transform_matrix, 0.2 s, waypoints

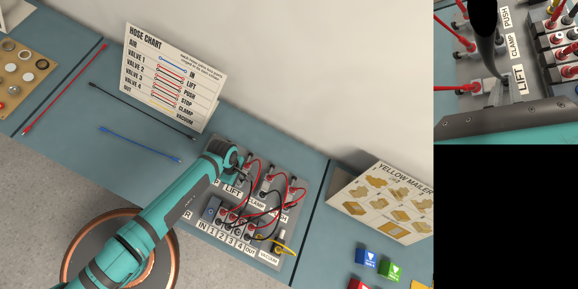R 636 -105 84, 15 -52 -84, -96 -29 0, 13. Base. Camera 369 -26 961, 33 9 -94, 68 -72 17
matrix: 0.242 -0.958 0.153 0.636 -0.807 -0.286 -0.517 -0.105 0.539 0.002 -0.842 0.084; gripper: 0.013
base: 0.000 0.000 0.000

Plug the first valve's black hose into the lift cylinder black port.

matrix: 0.239 -0.958 0.157 0.636 -0.804 -0.286 -0.521 -0.104 0.545 -0.002 -0.839 0.085; gripper: 0.026
